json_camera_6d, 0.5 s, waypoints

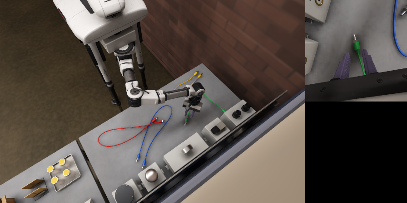R 240 89 1191, -9 71 70, -92 -33 21, 28. Base. Camera 1177, -5 -46 -89
{"arm": {"position": [0.240, 0.089, 1.191], "rotation": [-0.385, 0.626, -0.679, -0.918, -0.334, 0.213], "gripper": 0.028}, "base": [0.000, 0.000, 0.000]}

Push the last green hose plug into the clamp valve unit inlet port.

{"arm": {"position": [0.232, 0.129, 1.230], "rotation": [-0.380, 0.624, -0.682, -0.921, -0.327, 0.214], "gripper": 0.028}, "base": [0.000, 0.000, 0.000]}
